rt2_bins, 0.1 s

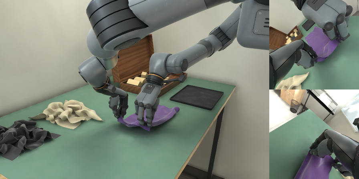R 369 89 836, -1 0 -100, 2 100 0, 0, tips 16 37 124, 24 51 125, 6 54 124, -14 43 56. L 495 94 830, -1 -2 -100, 15 99 -2, 0, tips 18 -44 121, 24 -58 125, 6 -46 121, -14 -43 56. Base. Camera 42 745 1224, 48 -81 -34, -85 -52 4

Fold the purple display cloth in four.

0 128 125 132 128 128 128 255 128 128 128 128 128 128 128 128 128 128 128 128 128 126 132 128 128 130 255 128 128 128 128 128 128 128 128 128 128 128 128 128 128 128
